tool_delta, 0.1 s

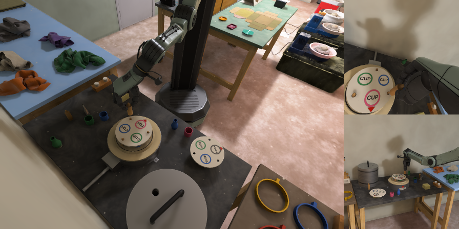R -147 590 521, 0 100 1, -94 1 -35, 15, tips 19 37 149, 31 70 150, 8 71 150, -14 51 68. Base. Camera 816, 6 78 63, 100 -8 0

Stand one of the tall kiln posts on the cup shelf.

R503502508500501498486t501509498i499495498m499495498r500499500 B500500500
